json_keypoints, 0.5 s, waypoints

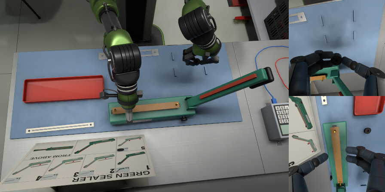R 658 -98 993, 0 0 -100, -100 -2 0, 39, tips 0 -28 130, 12 27 131, -12 27 131. L 513 176 1008, 0 0 -100, 23 97 0, 16, tips 0 18 129, 12 -16 129, -12 -15 130. Base. Camera 876 -108 1756, -31 9 -95, 9 99 6
{"right": {"points": [658.4, -97.8, 1113.4, 687.2, -97.2, 993.2, 628.6, -98.5, 993.5], "thumb": [0.0, -28.3, 129.5], "index": [11.5, 27.4, 131.2], "middle": [-11.5, 27.4, 131.0]}, "left": {"points": [513.2, 176.1, 1128.2, 517.3, 193.3, 1008.1, 509.0, 158.4, 1008.2], "thumb": [0.0, 17.9, 129.0], "index": [11.5, -15.6, 129.3], "middle": [-11.5, -14.5, 129.6]}, "base": [0.0, 0.0, 0.000]}

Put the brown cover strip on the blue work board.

{"right": {"points": [657.6, -40.9, 1089.1, 681.8, -40.4, 969.1, 632.5, -41.5, 969.2], "thumb": [0.0, -24.1, 128.1], "index": [11.5, 23.8, 129.8], "middle": [-11.5, 23.8, 129.7]}, "left": {"points": [513.5, 176.1, 1128.1, 515.8, 185.9, 1008.1, 511.1, 165.8, 1008.2], "thumb": [0.0, 10.5, 125.6], "index": [11.5, -8.4, 126.1], "middle": [-11.5, -8.7, 126.6]}}
